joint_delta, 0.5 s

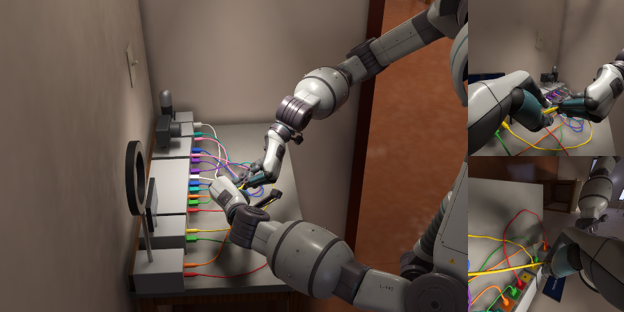R joints 46 37 -68 113 36 -35 -63, 601 75 138, 83 22 -52, -35 92 -16, 0, tips 19 52 154, 25 65 155, 9 56 79. L joints 21 45 -30 100 105 -34 -22, 601 124 139, -3 -76 -65, -85 36 -38, 7, tips 21 -38 153, 23 -77 155, 9 -54 93. Torso joints 564. Base. Camera 327 1274 1084, 19 -80 -57, -98 -21 -4

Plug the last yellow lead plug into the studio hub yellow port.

R500500500500500500500501t504515495i503484494m500500501 L501498498499497501501493t500493500i501507500m500500500
